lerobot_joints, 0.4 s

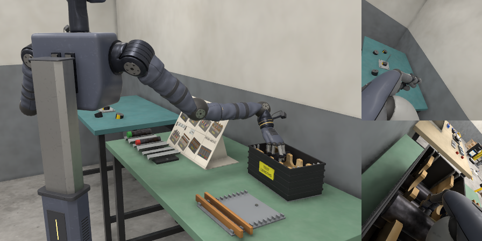R joints 39 26 45 44 -49 -90 89, 396 -687 88, -3 3 -100, -74 -67 0, 53, tips 15 13 125, 24 81 126, 7 81 126, -10 40 64, -22 39 59. L joints 20 35 13 132 38 -71 92, 549 286 510, 68 -69 -24, -72 -70 -1, 96, tips 15 12 123, 21 -106 124, 4 -106 125, -13 -107 122, -28 -104 102. Torso joints 878. Base. Camera -1045 -838 637, 90 36 -26, 37 -93 -1
{"right_j1.pos": 39.0, "right_j2.pos": 25.8, "right_j3.pos": 45.0, "right_j4.pos": 43.8, "right_j5.pos": -49.1, "right_j6.pos": -90.0, "right_j7.pos": 88.5, "right_grip.pos": 55, "right_thumb_x.pos": 15.1, "right_thumb_y.pos": 12.9, "right_thumb_z.pos": 124.6, "right_index_x.pos": 24.1, "right_index_y.pos": 80.7, "right_index_z.pos": 125.7, "right_middle_x.pos": 6.8, "right_middle_y.pos": 81.1, "right_middle_z.pos": 125.7, "right_ring_x.pos": -10.0, "right_ring_y.pos": 40.0, "right_ring_z.pos": 64.2, "right_little_x.pos": -21.8, "right_little_y.pos": 39.5, "right_little_z.pos": 58.8, "left_j1.pos": 20.2, "left_j2.pos": 34.6, "left_j3.pos": 12.6, "left_j4.pos": 132.0, "left_j5.pos": 37.5, "left_j6.pos": -71.5, "left_j7.pos": 92.1, "left_grip.pos": 100, "left_thumb_x.pos": 15.0, "left_thumb_y.pos": 12.0, "left_thumb_z.pos": 123.1, "left_index_x.pos": 21.1, "left_index_y.pos": -105.6, "left_index_z.pos": 124.2, "left_middle_x.pos": 4.0, "left_middle_y.pos": -106.2, "left_middle_z.pos": 125.3, "left_ring_x.pos": -12.6, "left_ring_y.pos": -106.9, "left_ring_z.pos": 121.5, "left_little_x.pos": -28.1, "left_little_y.pos": -104.4, "left_little_z.pos": 102.2, "t1.pos": 878.4, "forward.pos": 0.0, "left.pos": 0.0, "turn_left.pos": 0.0}

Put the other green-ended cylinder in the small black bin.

{"right_j1.pos": 39.1, "right_j2.pos": 25.6, "right_j3.pos": 44.9, "right_j4.pos": 46.0, "right_j5.pos": -49.1, "right_j6.pos": -91.5, "right_j7.pos": 87.1, "right_grip.pos": 56, "right_thumb_x.pos": 15.0, "right_thumb_y.pos": 12.9, "right_thumb_z.pos": 124.6, "right_index_x.pos": 24.1, "right_index_y.pos": 80.8, "right_index_z.pos": 125.7, "right_middle_x.pos": 6.8, "right_middle_y.pos": 81.1, "right_middle_z.pos": 125.7, "right_ring_x.pos": -10.0, "right_ring_y.pos": 40.0, "right_ring_z.pos": 66.2, "right_little_x.pos": -21.6, "right_little_y.pos": 39.5, "right_little_z.pos": 59.0, "left_j1.pos": 20.2, "left_j2.pos": 34.6, "left_j3.pos": 12.6, "left_j4.pos": 132.0, "left_j5.pos": 37.6, "left_j6.pos": -71.5, "left_j7.pos": 92.1, "left_grip.pos": 100, "left_thumb_x.pos": 15.0, "left_thumb_y.pos": 12.0, "left_thumb_z.pos": 123.1, "left_index_x.pos": 21.1, "left_index_y.pos": -105.6, "left_index_z.pos": 124.2, "left_middle_x.pos": 4.0, "left_middle_y.pos": -106.2, "left_middle_z.pos": 125.3, "left_ring_x.pos": -12.6, "left_ring_y.pos": -106.9, "left_ring_z.pos": 121.5, "left_little_x.pos": -28.1, "left_little_y.pos": -104.4, "left_little_z.pos": 102.2, "t1.pos": 878.5, "forward.pos": 0.3, "left.pos": 0.0, "turn_left.pos": 0.0}
